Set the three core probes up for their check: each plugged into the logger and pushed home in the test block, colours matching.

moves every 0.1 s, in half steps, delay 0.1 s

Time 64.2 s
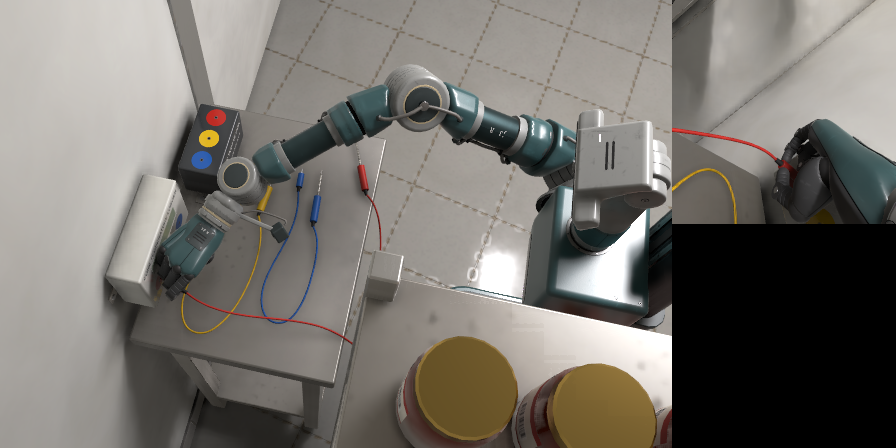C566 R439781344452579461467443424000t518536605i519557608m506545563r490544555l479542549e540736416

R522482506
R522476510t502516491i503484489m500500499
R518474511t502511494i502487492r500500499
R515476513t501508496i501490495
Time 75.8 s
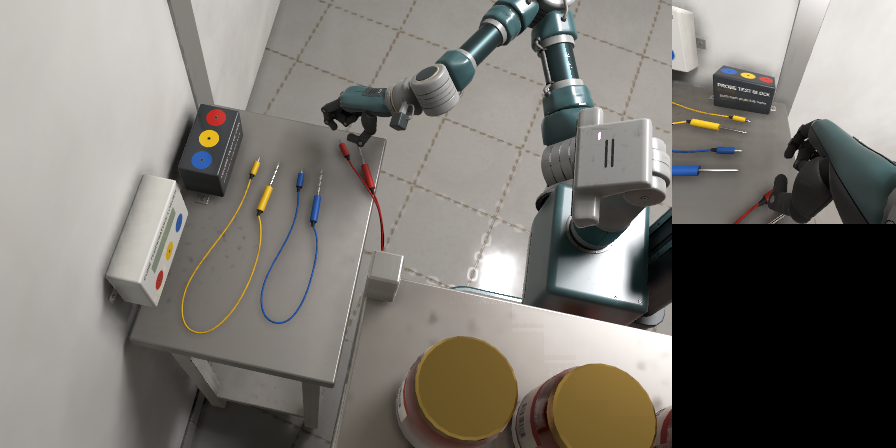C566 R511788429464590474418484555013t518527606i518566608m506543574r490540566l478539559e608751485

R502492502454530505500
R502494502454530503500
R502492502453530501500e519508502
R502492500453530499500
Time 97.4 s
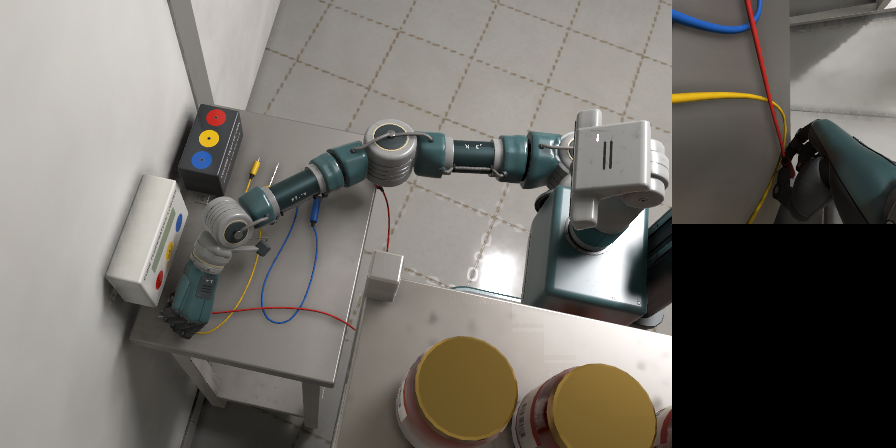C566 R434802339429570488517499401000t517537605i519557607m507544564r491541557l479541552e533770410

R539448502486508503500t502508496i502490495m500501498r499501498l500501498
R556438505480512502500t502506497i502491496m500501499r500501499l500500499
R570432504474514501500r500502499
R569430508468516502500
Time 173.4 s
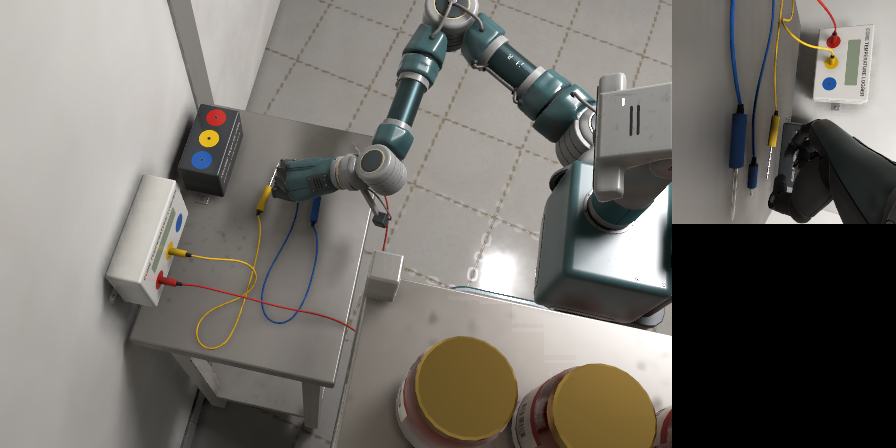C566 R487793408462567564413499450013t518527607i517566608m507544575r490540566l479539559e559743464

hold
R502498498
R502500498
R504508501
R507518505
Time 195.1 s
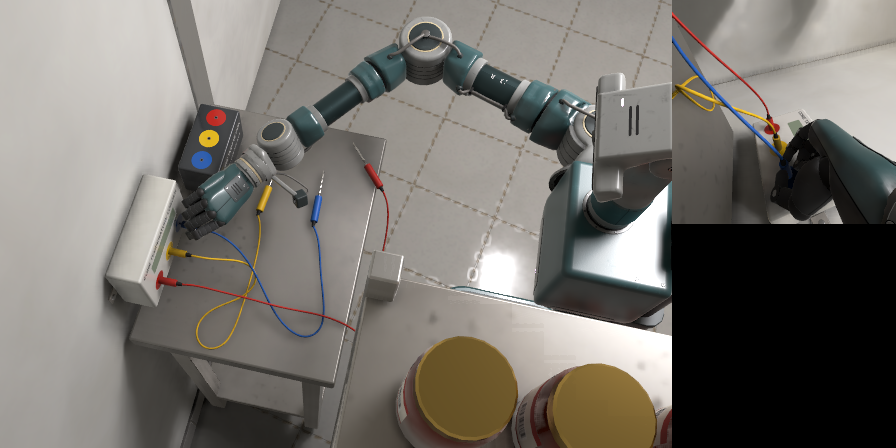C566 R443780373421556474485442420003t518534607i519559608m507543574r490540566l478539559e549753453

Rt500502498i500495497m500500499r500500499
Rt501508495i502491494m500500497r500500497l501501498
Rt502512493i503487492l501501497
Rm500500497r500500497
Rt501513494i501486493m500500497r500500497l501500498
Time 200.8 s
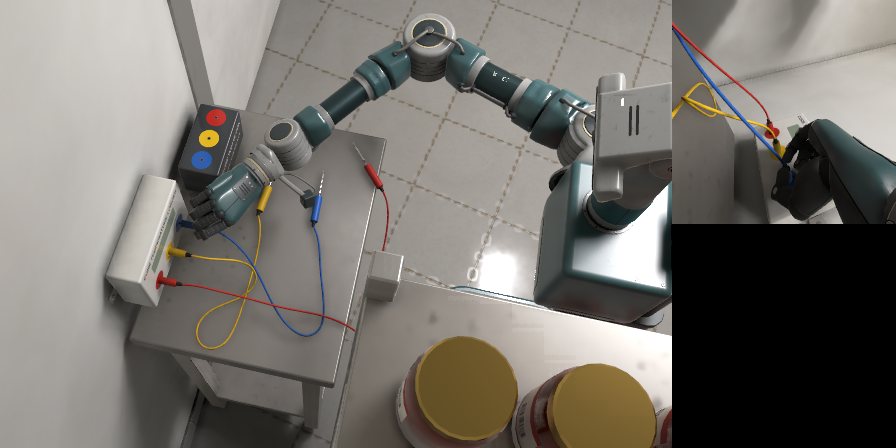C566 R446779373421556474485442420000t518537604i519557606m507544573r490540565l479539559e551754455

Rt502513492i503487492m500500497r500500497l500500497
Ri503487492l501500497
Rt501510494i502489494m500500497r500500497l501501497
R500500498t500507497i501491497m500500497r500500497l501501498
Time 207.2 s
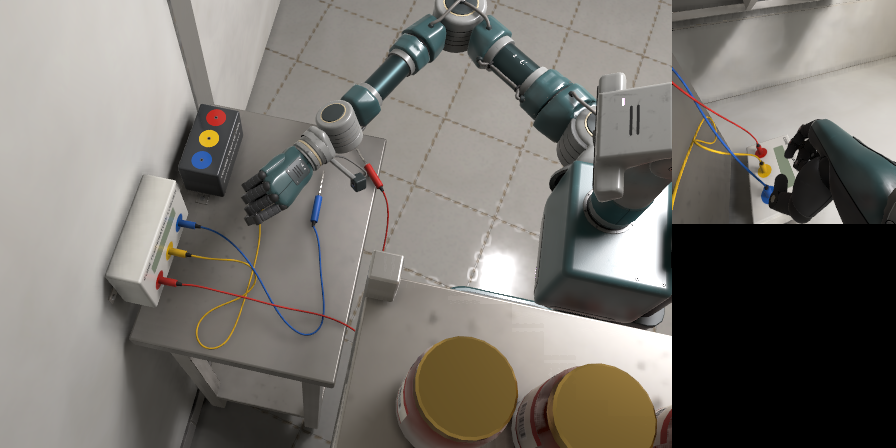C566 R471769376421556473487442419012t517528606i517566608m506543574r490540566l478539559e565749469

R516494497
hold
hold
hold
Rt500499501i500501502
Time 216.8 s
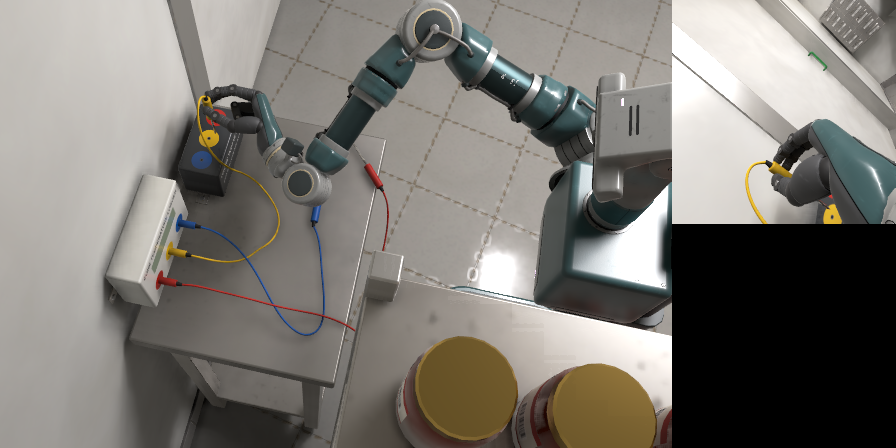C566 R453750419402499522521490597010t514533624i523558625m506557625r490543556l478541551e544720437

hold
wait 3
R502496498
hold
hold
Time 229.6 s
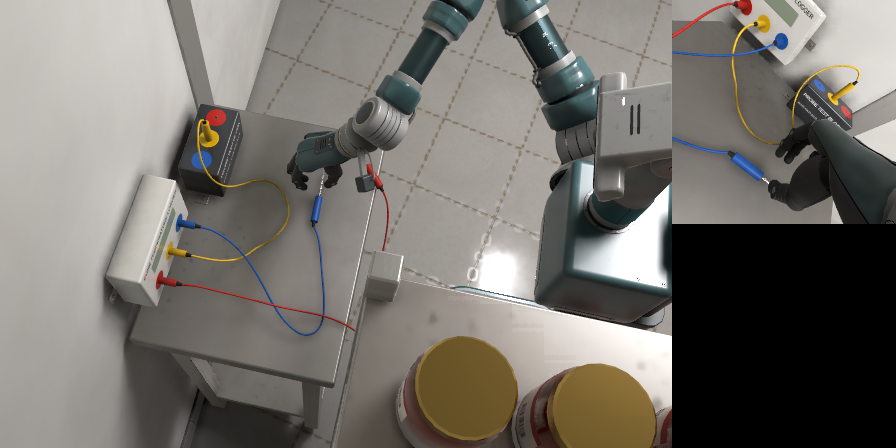C566 R499790403500600500400500506030t515524625i524569625m506569625r490541566l479539559e571707462

R502504489
R502510479500498502500e486518501
R501520467e473532499
R502528459500498500500
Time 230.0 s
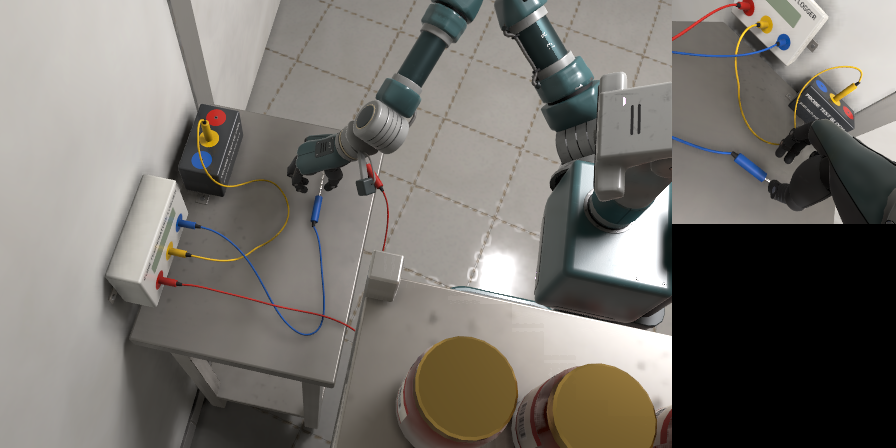C566 R499790401500600500400500506030t515524625i524569625m506569625r490541566l479539559e570709462

R502528459
R501524465
R501522475
R501520484
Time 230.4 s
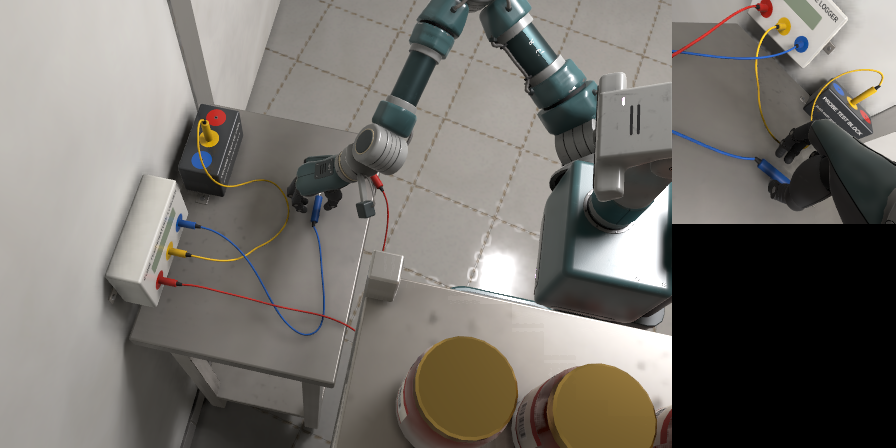C566 R499796393500600500400500505030t515524625i524569625m506569625r490541566l479539559e563713458

R500514490
R501510494
hold
hold
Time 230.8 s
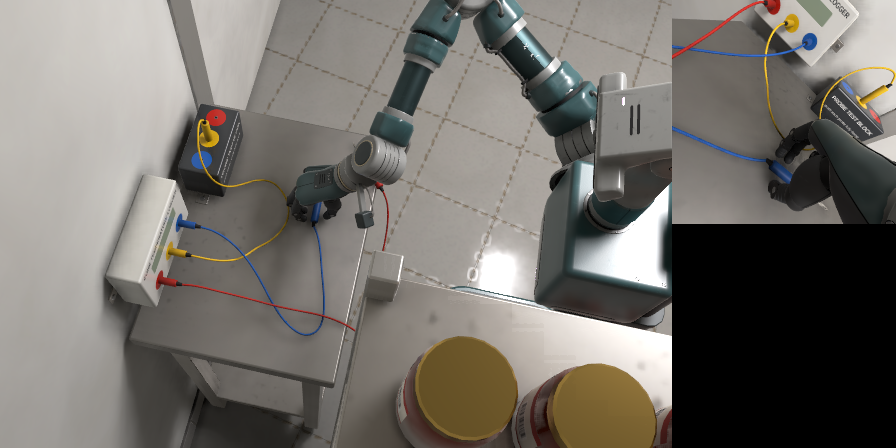C566 R499800391500600500400500505030t515524625i524569625m506569625r490541566l479539559e560715456

Rt500503500i500497500m500497500
Rt500505500i500495500m500495500
Rm500495500
Rt500506500i500495500m500495500
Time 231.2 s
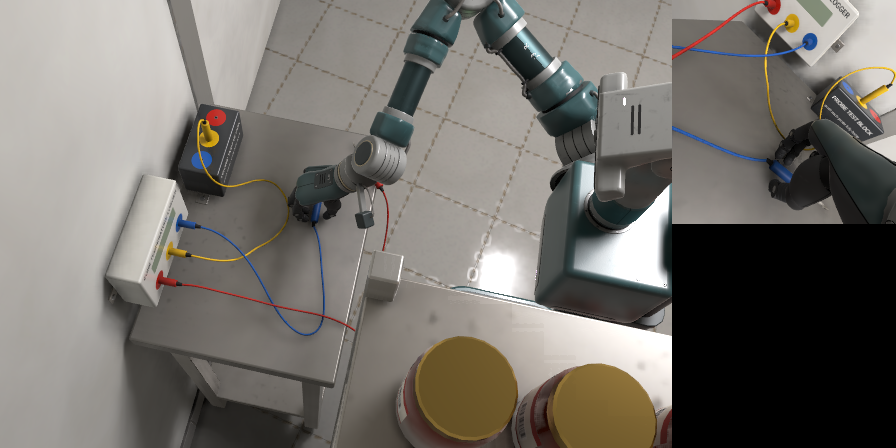C566 R499800391500600500400500505025t515526625i524566625m506565626r490541566l479539559e560715456

Rt500506500i500495500m500495500
Rt500506500i500495500m500494500
Rt500507500i500495500m500494500
Rt500507499i500495500m500494500
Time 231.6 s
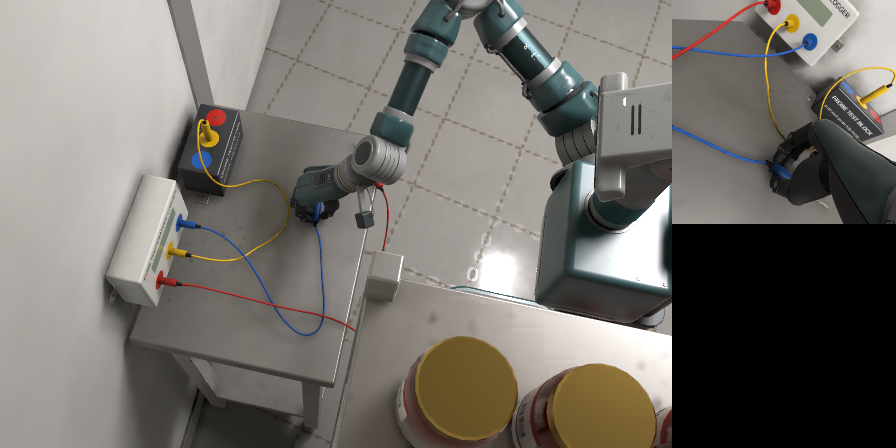C566 R499800391500600500400500505014t515531625i524560625m506559626r490541566l479539559e560715456

Rt500503499i500494500m500499499
Rt501511497i499496499m500496498
Rt502519494i498494497m499493496r500500497l500500497
Rt503526491i497491496m499489495l501500497
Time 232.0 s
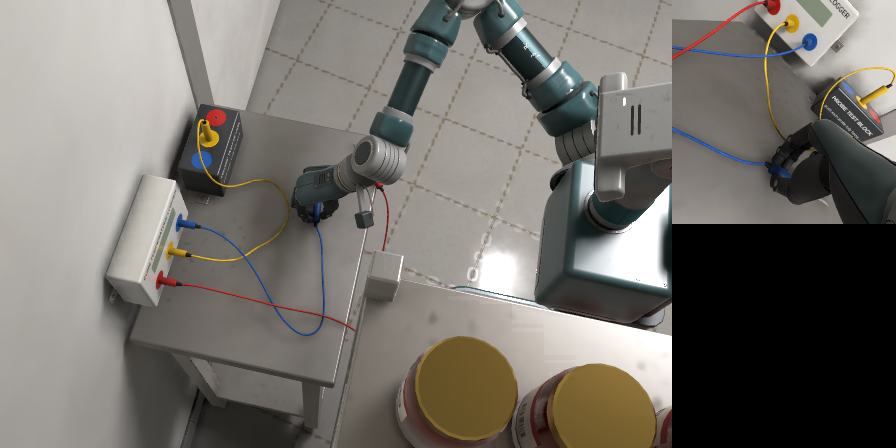C566 R499800391500600500400500505011t515531625i524557626m506557626r490541566l479539559e560715456

Rr500500497
Ri498489496r500500497l501501498
Rl501501498
Rr500500497l500500498
Rr500500497l500500498
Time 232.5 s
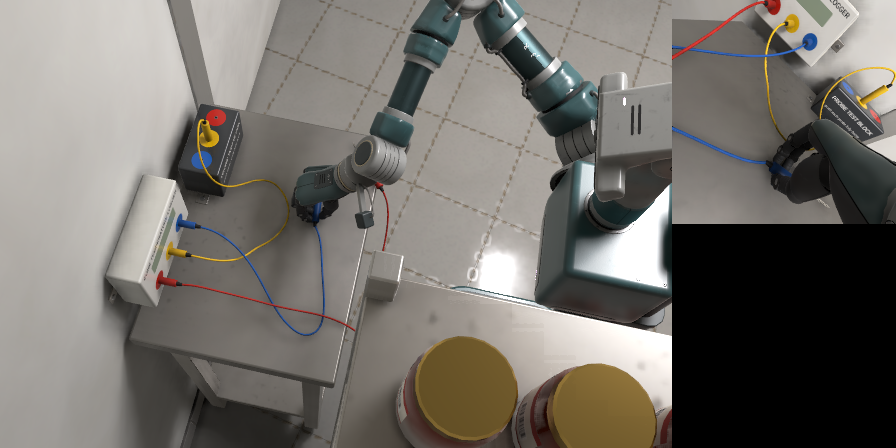C566 R499800391500600500400500505010t515533625i524558626m506557625r490541561l479540555e560715456

hold
R502498498r500501497l500501498
R502492498500500502500
R500484498499502504500
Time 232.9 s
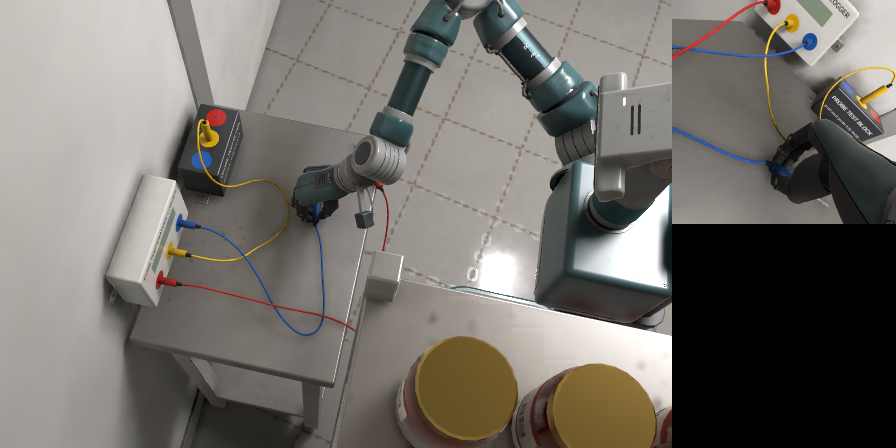C566 R499799391500600500400500505010t515533625i524558626m506557626r490541558l479540553e560715456

R496474501495504507500t502523491r499501499l500501499
R491464504492510512500
R485458507487516517500
R480456510480524524500
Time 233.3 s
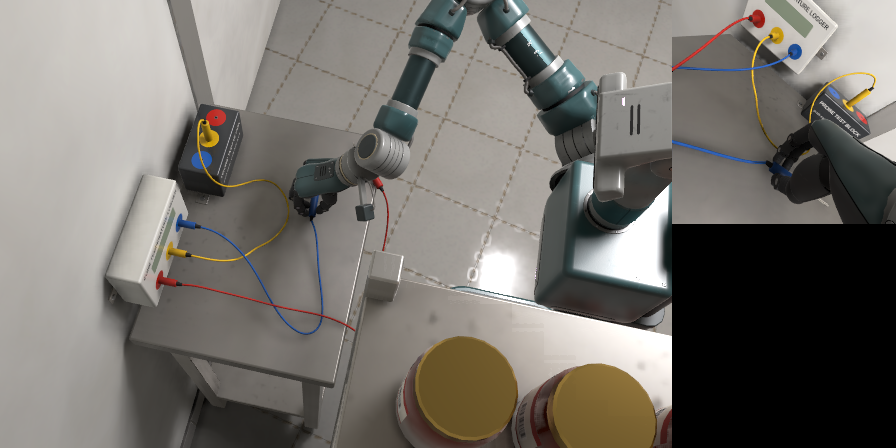C566 R497793392493600496401493511009t515534625i524558626m506557626r490542556l478542551e562714458

R476454513478530531500
R472454514475532536500
R470456514473534538500
R468456515473534538500
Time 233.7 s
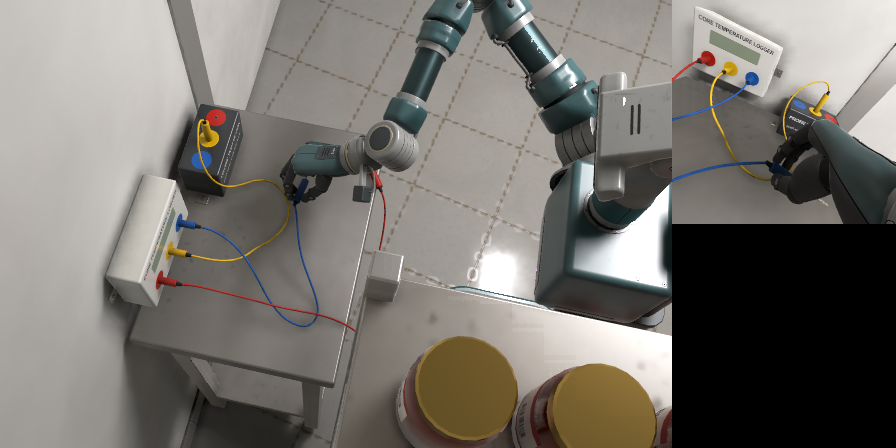C566 R490783394467593483410475535009t515534625i524558626m506557626r490542556l478542551e566717463

R468456513473534538500e490524500
R468456513473536538500
R467456511473536540500
R467458511473536540500
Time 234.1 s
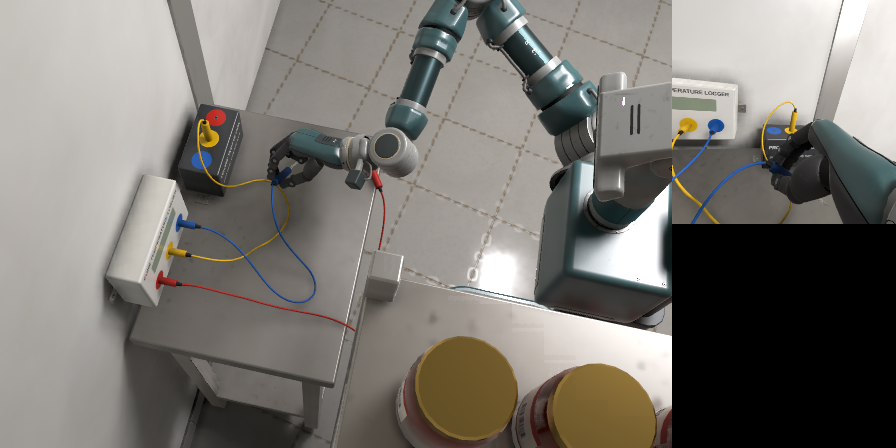C566 R481773398438575478432462563009t515534625i524558626m506557626r490542556l478542551e564723464

R467458511473534538500
R467458511473534538500
R467458509473536538500e461502459
R467458507473536538500e459484447
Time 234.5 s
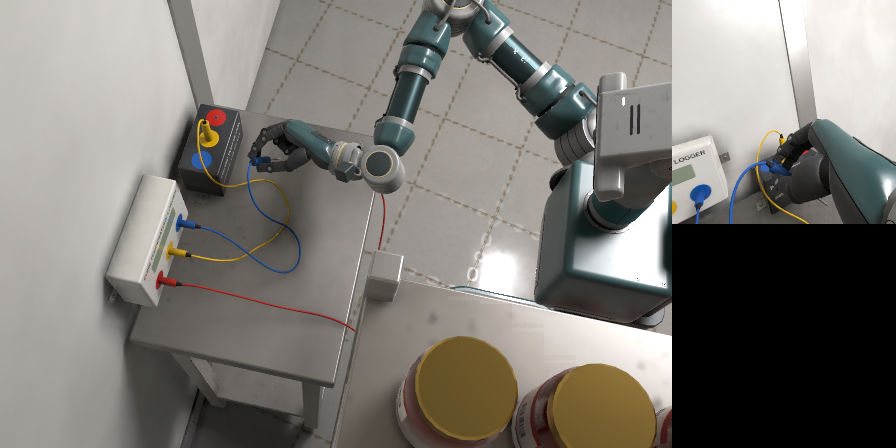C566 R473763401414550485463462585009t515534625i524558626m506557626r490542556l478542551e557728460

R465456507473534538500e461478440
R465458509473534538500e464470434
R465460507473534538500e465468426
R464464505475532536500e467476427
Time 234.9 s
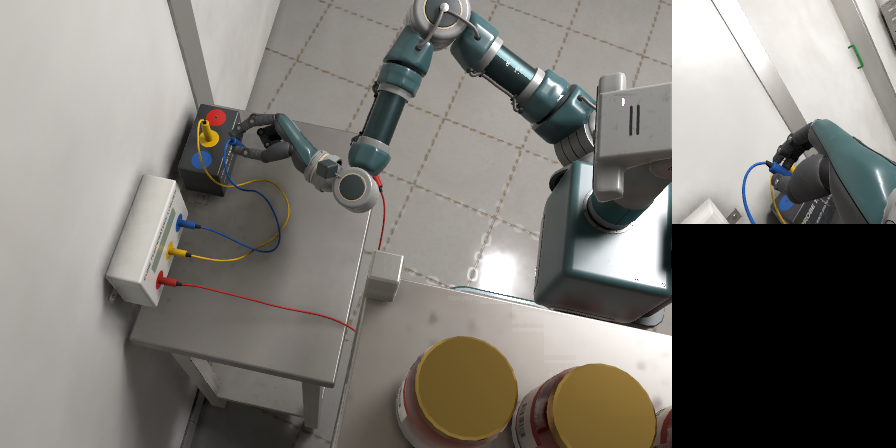C566 R464753404402521501496475597009t514534625i524558626m506558626r490542556l478542551e549723447

R462472506478528531500e472484432
R463484508482522524500e476494442
R463494508487516517500e480502451
R469506506492510510500e483512467
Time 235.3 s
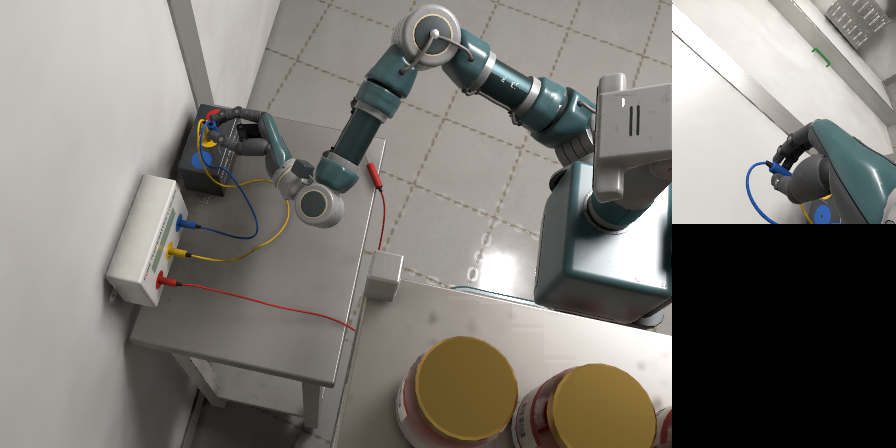C566 R456747406402502519518491598009t514534625i524558626m506558626r490542556l478542551e543719432

R474512503
R484510501
R490508500
hold
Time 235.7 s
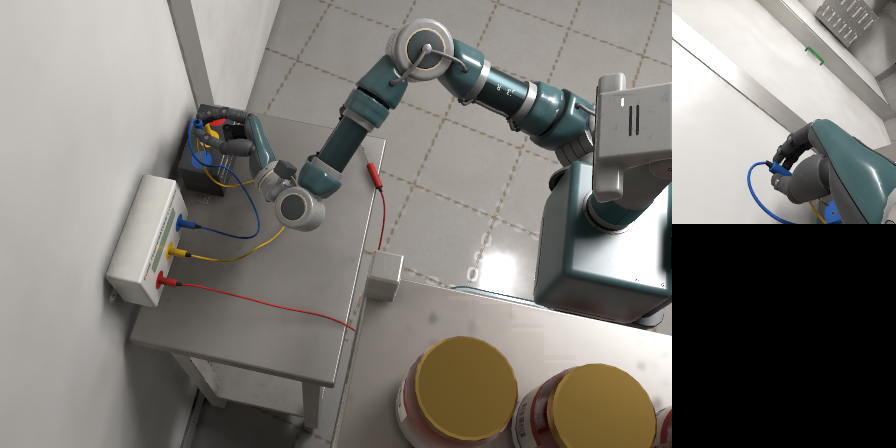C566 R450749408402499522522494597009t514534625i524558626m506558626r490542556l478542551e540721428

hold
hold
R500504500498502500500
R498510500t502522492i498488495m500488494r500501499
R496516501496500501500
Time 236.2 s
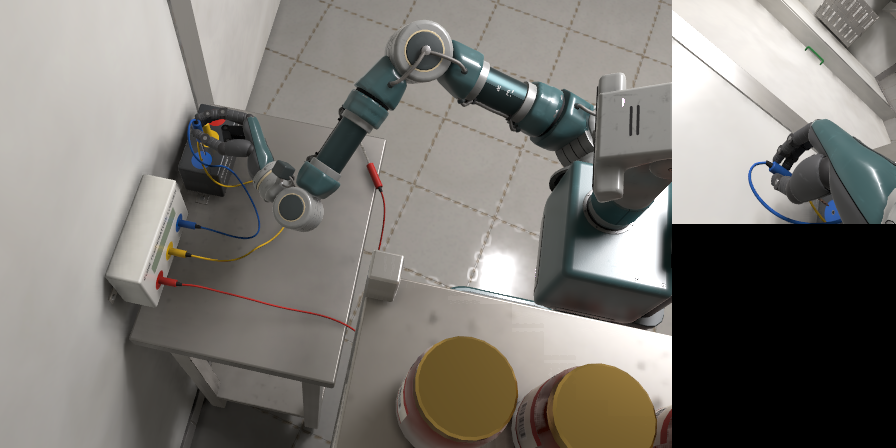C566 R450750408402500522522495597009t514534625i524558626m506558626r490542556l478542551e540722427

R494518501
R495518503498500500500
R495514503
R495510503
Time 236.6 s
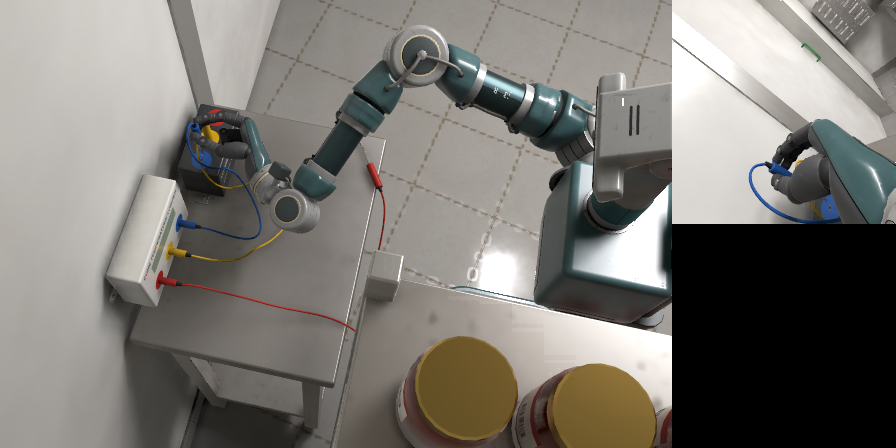C566 R448754409402500522522497597009t514533625i525557625m507557626r490543556l478542551e539725427

R495508503
R498508500
R502510498t503523492i497490496m498488494
R503512495
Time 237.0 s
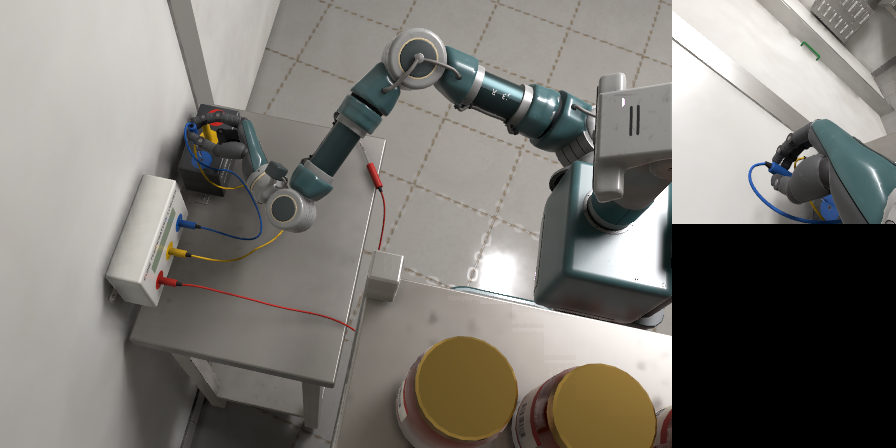C566 R447756410402499522522497597009t515533625i525557625m508557626r490543556l478542551e539727427

R503512495
hold
hold
hold
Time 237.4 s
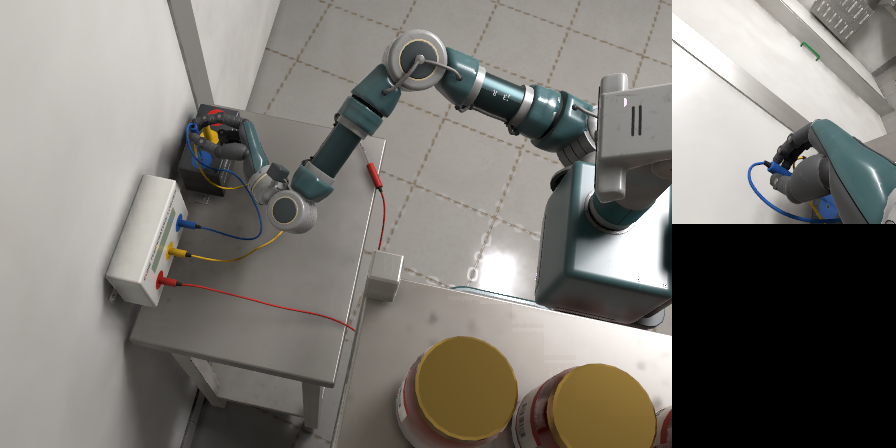C566 R447756410403499522522497597010t516533625i524557625m507558626r490543556l478542551e538727427

R502506498
R502502498
R502496498
R501490496
R503486495
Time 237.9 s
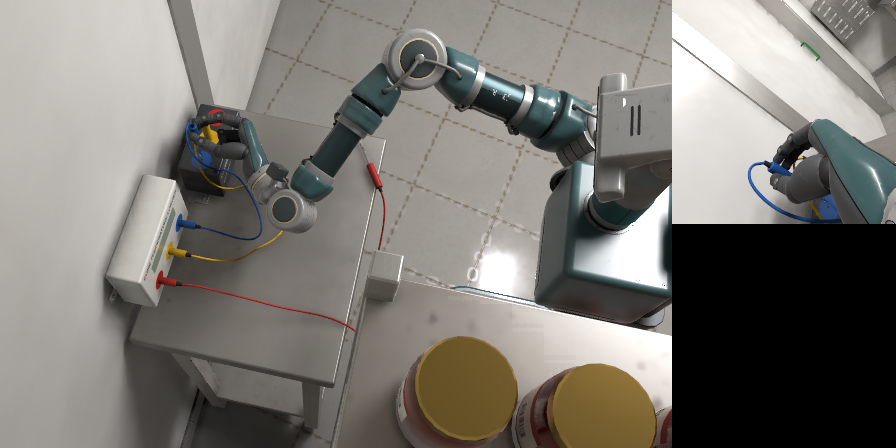C566 R447756410402499522522497597009t516533625i524557625m507557626r490543556l478542551e539727427

R504486497
hold
hold
hold
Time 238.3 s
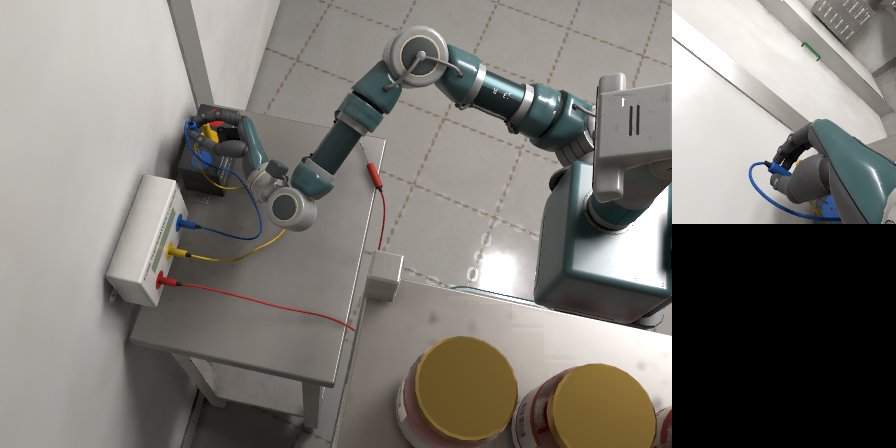C566 R447754410402500522522497597009t516533625i523557625m507557626r490543556l478542551e539725427

R503498495t500523492
R503498493
R502500491
R502502491
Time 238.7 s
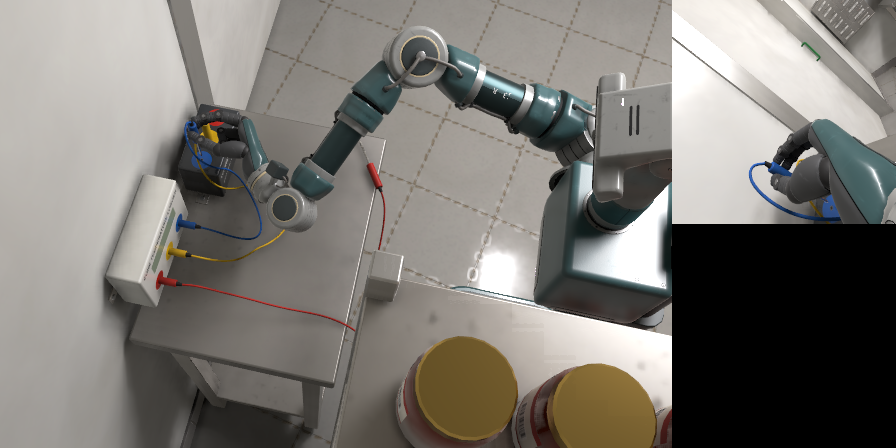C566 R447754409402500522522497597010t515533625i523557625m506557626r490543556l478542551e539725427

R501506494
R502508498
R502510498
R502508498
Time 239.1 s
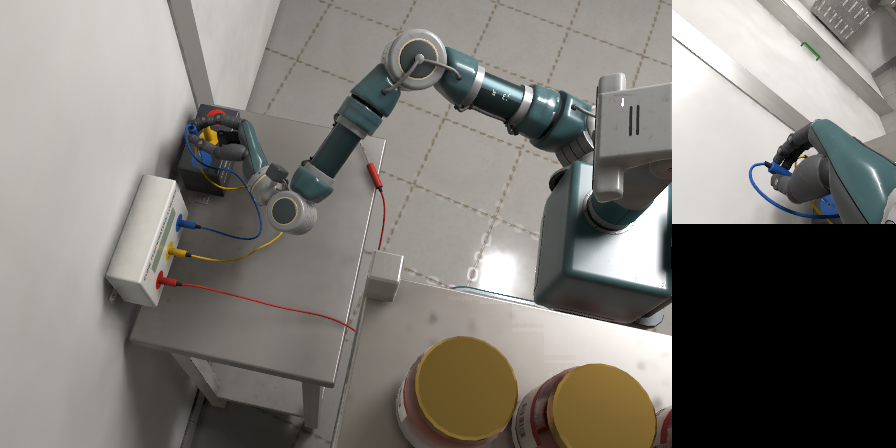C566 R447756409402500522522497597010t515533625i523557625m506557626r490543556l478542551e539726427

R502508498
R502510498
hold
hold
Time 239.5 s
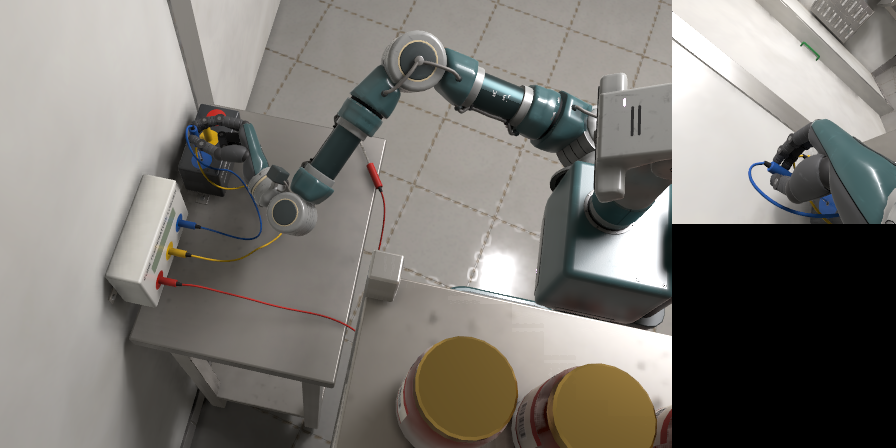C566 R447756408402499522522497597009t516533625i523557625m507557626r490543556l478542551e538727426

R500504498
R499502496
R501500496i499491497
R503492495
R503492495
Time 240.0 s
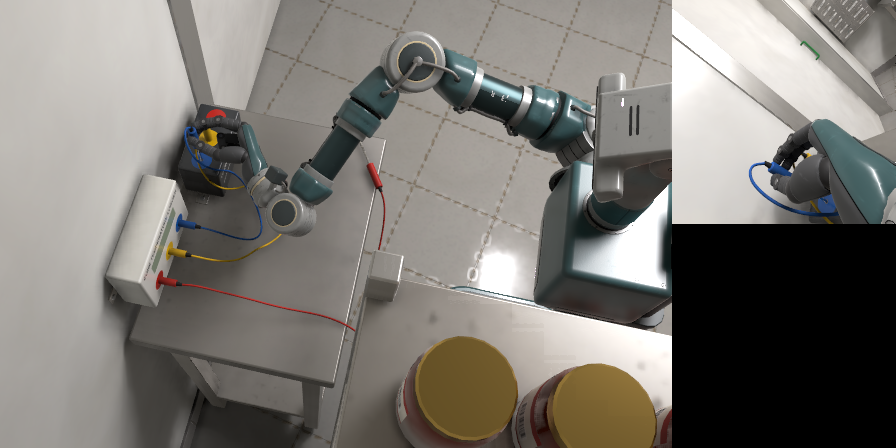C566 R447757408402500522522497598009t515533625i524557625m506557625r490543556l478542551e538727426

hold
R501500496
R501502496
R502504498
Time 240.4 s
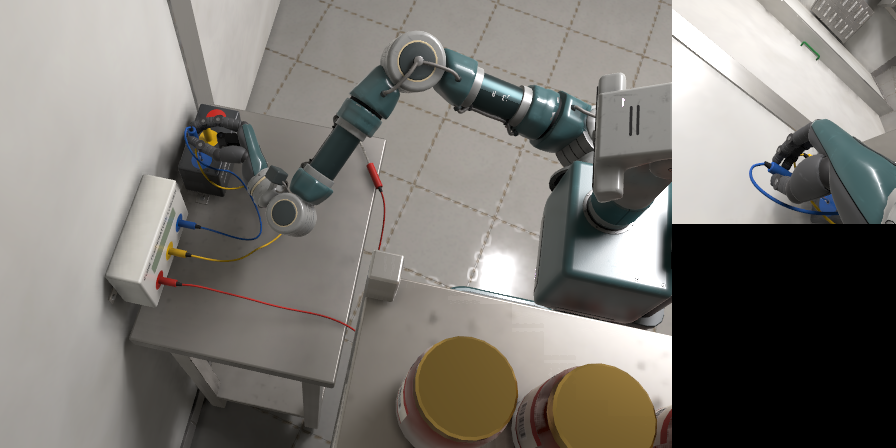C566 R447756408402500522522497597009t515533625i524557625m507557626r490543556l478542551e538727426

R502506498
R502504498
R502502498
hold
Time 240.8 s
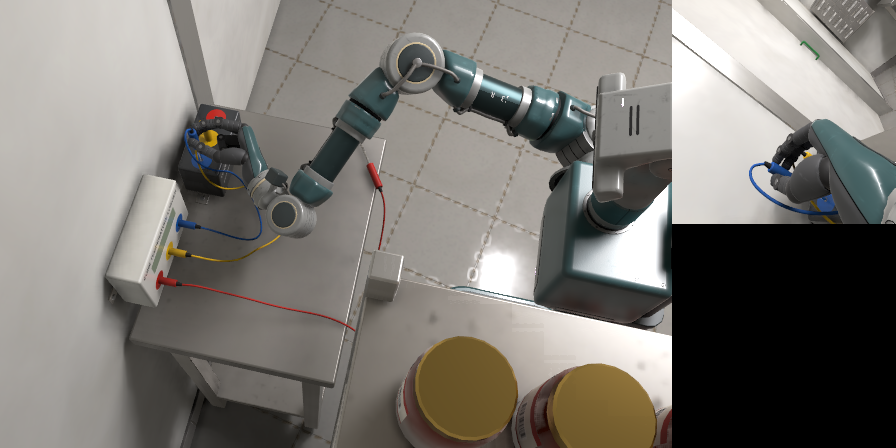C566 R447757408402500522522497597009t515533625i524557625m507557626r490543556l478542551e538727426

hold
R502500498
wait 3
R502500498t502533485i497486494m498483491
R502502498500500498500t504541479i496482492m498479488
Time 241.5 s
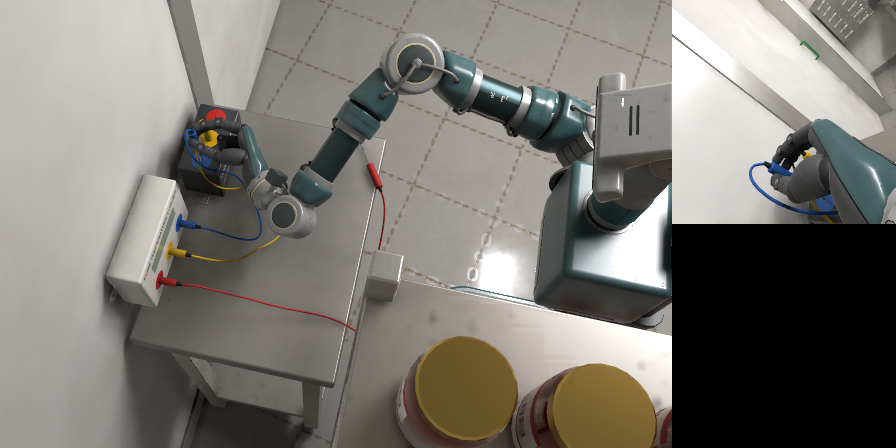C566 R447758408402500522522497597009t515533625i524557625m507557626r490543556l478542551e538728426

R500504498
R500508498500500498500t507541478
R502512498
R504518497
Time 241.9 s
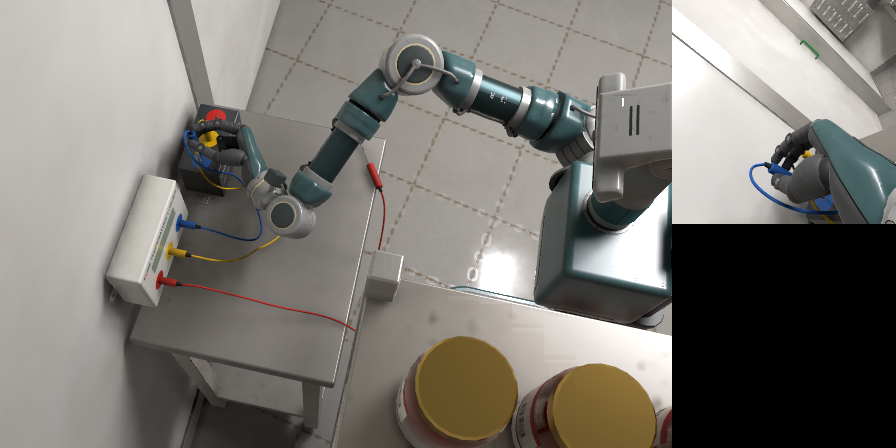C566 R447759408402501522522497598008t515534625i527556625m506557625r490543556l478542551e538728426

R502526498
R502528498
R501528496t503540479i493481491m498478487
R499526494
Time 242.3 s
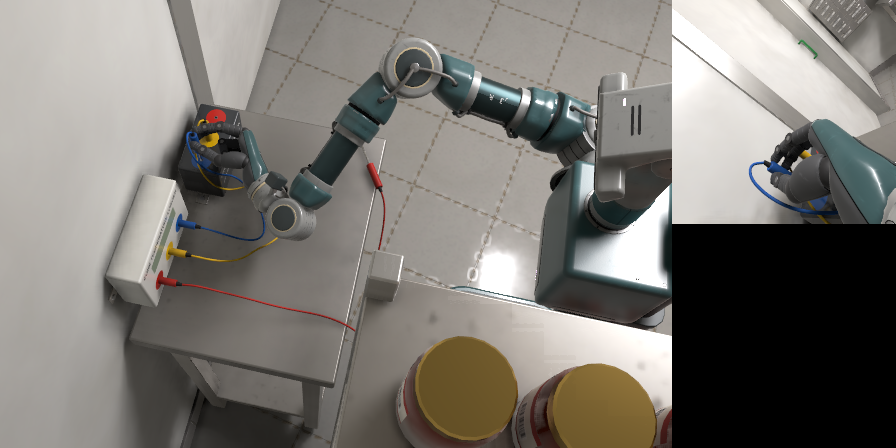C566 R447762408403500522522497597008t516534624i527557625m507557626r490543556l478542551e537730425

R499520494
hold
hold
hold
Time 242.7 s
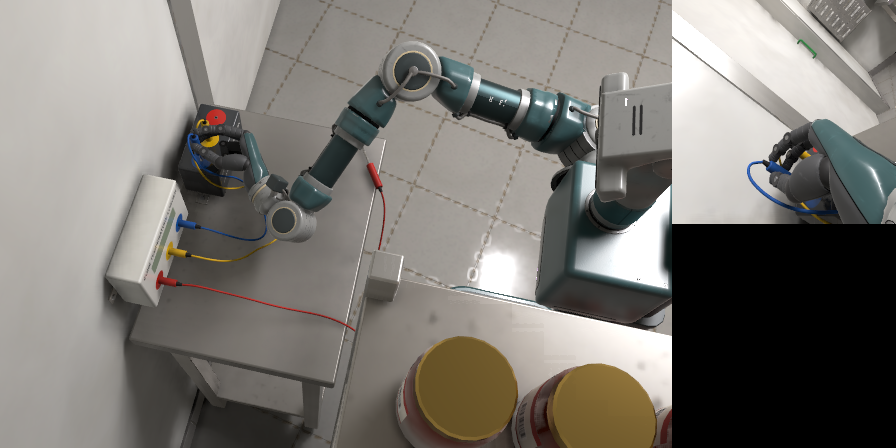C566 R447764408403500523523497597008t518534625i530556625m506557625r490543556l478542551e537732425

R501510494500498498500t502543475i489479489m498477486
R501510496498498498500t502544475i489478489
R502508498498498500500
R504510497498500500500i494477488
R503514495498500500500
